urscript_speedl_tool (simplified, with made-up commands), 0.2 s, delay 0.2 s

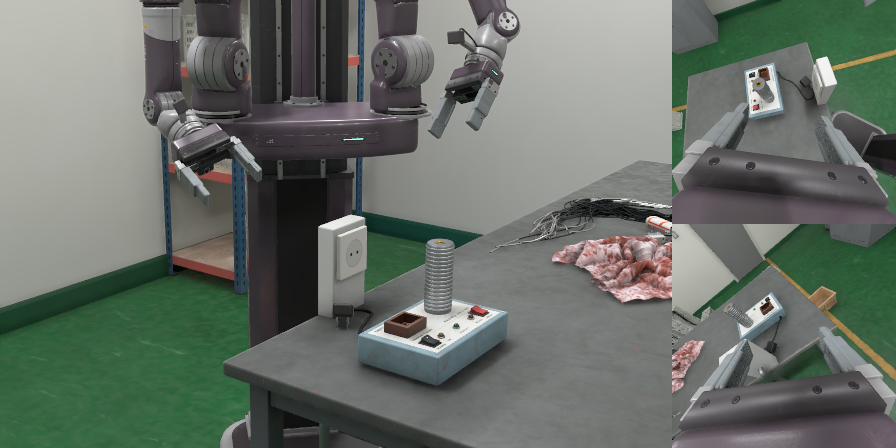R -179 367 1543, 60 50 -63, -79 29 -54, 94. L 216 279 1639, -41 73 -55, -55 28 79, 94. Camera 615, 0 27 96, 100 -1 0

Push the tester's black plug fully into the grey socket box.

right: speedl(in_tool([0.000, 0.000, 0.000, 0.00, 0.00, 0.00]), a=5)
right: rq_move(0)
left: speedl(in_tool([-0.013, 0.011, 0.062, -0.27, -0.47, -0.11]), a=5)
left: rq_move(0)
